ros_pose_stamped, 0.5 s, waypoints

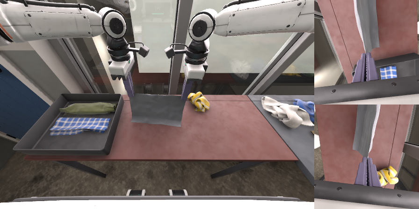R 482 -122 953, 0 0 -100, 100 -8 0, 2. L 502 119 954, 1 -1 -100, -100 9 -1, 2. Base. Head 0 49. Camera 148 0 1281, 66 0 -75, 0 -100 0
right_pose: {position: {x: 0.4823, y: -0.1220, z: 0.9526}, orientation: {x: 0.736, y: 0.677, z: 0.000, w: 0.001}}
right_gripper: {position: 0.0025}
left_pose: {position: {x: 0.5023, y: 0.1188, z: 0.9537}, orientation: {x: -0.676, y: 0.737, z: -0.004, w: 0.000}}
left_gripper: {position: 0.0025}
base: {forward: 0.0000, left: 0.0000, turn_left: 0.000}
head: {pan: -0.002, tilt: 0.851}

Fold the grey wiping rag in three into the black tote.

right_pose: {position: {x: 0.4742, y: -0.0948, z: 1.0297}, orientation: {x: 0.756, y: 0.654, z: 0.012, w: 0.012}}
right_gripper: {position: 0.0002}
left_pose: {position: {x: 0.5097, y: 0.1434, z: 1.0309}, orientation: {x: -0.654, y: 0.757, z: -0.016, w: 0.010}}
left_gripper: {position: 0.0000}
base: {forward: 0.0000, left: 0.0001, turn_left: 0.000}
